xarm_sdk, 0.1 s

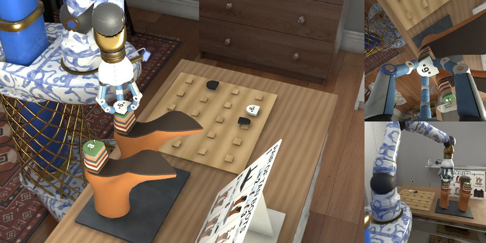R 362 -299 261, 1 1 -100, 45 -89 0, 35, tips 0 -24 146, 24 13 146, -22 12 146. Base. Camera 882 -1193 1100, -27 70 -66, 94 35 -2
arm.set_servo_cartesian([362.4, -298.9, 260.8, -179.8, -0.7, 27.0])
arm.set_gripper_position(207)
arm.move_thumb(0.0, -24.0, 145.9)
arm.move_index(23.6, 12.8, 146.0)
arm.move_middle(-21.6, 12.4, 145.9)
base.move(0.0, 0.0, 0.0)

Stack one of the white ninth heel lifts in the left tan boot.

arm.set_servo_cartesian([362.7, -299.0, 254.6, -179.8, -0.7, 27.0])
arm.set_gripper_position(119)
arm.move_thumb(0.0, -10.7, 140.1)
arm.move_index(5.3, 1.2, 137.0)
arm.move_middle(-4.1, 3.1, 137.2)
